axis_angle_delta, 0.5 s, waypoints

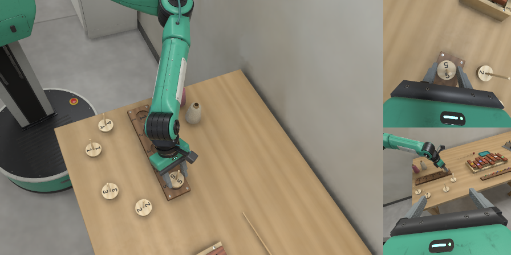R 606 -153 286, 35 79 -51, 92 -39 3, 110. L 767 243 51, 45 0 -89, 1 -100 0, 49. Camera 959 -1 892, -31 40 -86, 61 78 14

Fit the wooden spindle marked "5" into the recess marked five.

right position: 0.0 0.0 0.0; rotation: 0.06 -1.00 0.08 0.1
left position: 0.0 0.1 -0.2; rotation: 0.00 0.11 -0.99 0.5; gripper: 3.6
